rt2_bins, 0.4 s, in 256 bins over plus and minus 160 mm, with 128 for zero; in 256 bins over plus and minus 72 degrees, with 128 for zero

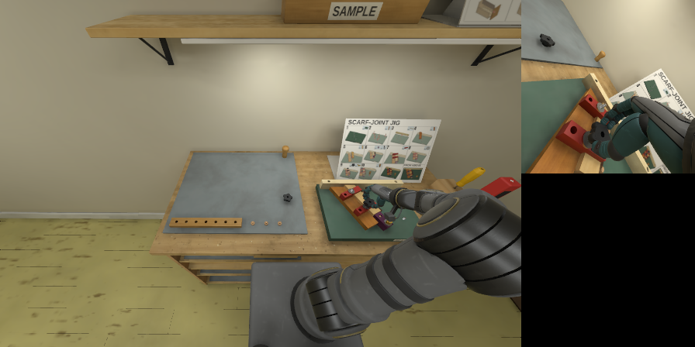R 377 -259 978, 11 -7 -99, 96 25 9, 27, tips 13 18 104, 20 56 105, 5 60 105. Base. Head 0 49. Camera 17 158 1544, 66 0 -75, 0 -100 0

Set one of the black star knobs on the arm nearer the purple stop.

0 129 128 127 128 128 128 156 127 118 130 129 132 128 128 136 130 128 128 128 128 128
